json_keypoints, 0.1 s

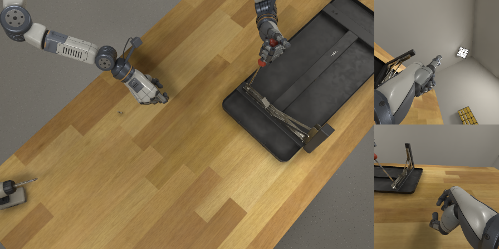R 449 224 101, -19 52 -83, 90 44 7, 9, tips 18 30 106, 18 64 108, 6 43 74, -10 40 66, -22 39 59. L 433 513 279, 71 -66 25, -68 -73 1, 0, tips 66 -95 80, 22 -36 65, 5 -33 66, -12 -32 66, -28 -38 70. Camera 956 315 1205, -33 -2 -94, 4 100 -3
{"right": {"points": [472.2, 161.2, 200.6, 436.2, 217.6, 100.0, 462.3, 230.3, 101.9], "thumb": [17.8, 29.5, 106.5], "index": [17.9, 64.0, 107.9], "middle": [6.2, 43.3, 73.9], "ring": [-9.7, 39.8, 65.6], "little": [-21.5, 39.5, 59.1]}, "left": {"points": [348.0, 592.5, 248.4, 426.0, 506.0, 278.9, 439.7, 520.6, 278.8], "thumb": [66.0, -95.1, 79.8], "index": [21.8, -35.9, 65.0], "middle": [4.6, -33.0, 66.3], "ring": [-11.7, -31.9, 66.4], "little": [-27.6, -37.7, 69.7]}}

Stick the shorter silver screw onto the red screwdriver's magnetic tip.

{"right": {"points": [472.2, 161.1, 200.6, 435.9, 217.4, 100.0, 462.5, 230.4, 102.0], "thumb": [17.8, 29.5, 106.9], "index": [18.1, 64.2, 107.9], "middle": [6.2, 43.2, 73.3], "ring": [-9.8, 39.8, 65.6], "little": [-21.1, 39.5, 59.0]}, "left": {"points": [346.1, 594.1, 256.8, 424.2, 507.6, 287.2, 437.8, 522.2, 287.0], "thumb": [64.1, -96.0, 80.1], "index": [21.9, -39.1, 59.4], "middle": [5.0, -37.0, 59.4], "ring": [-10.9, -33.5, 62.0], "little": [-27.7, -38.3, 68.6]}}
